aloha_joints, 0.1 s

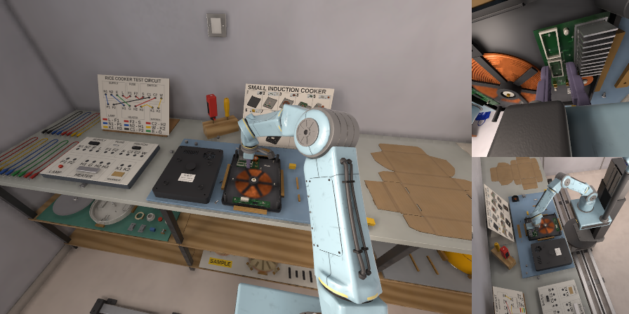R joints -9 45 24 83 -39 66 -69, 600 234 39, 0 -1 -100, 100 -1 0, 23. Torso joints 404. Base. Camera 23 198 599, 74 12 -67, 16 -99 0
[-0.161, 0.780, 0.423, 1.451, -0.680, 1.160, -1.201, 0.32, 0.404, 0.000, 0.000, 0.000]

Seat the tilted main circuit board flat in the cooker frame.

[-0.162, 0.772, 0.425, 1.450, -0.680, 1.170, -1.204, 0.32, 0.404, 0.000, 0.000, 0.000]
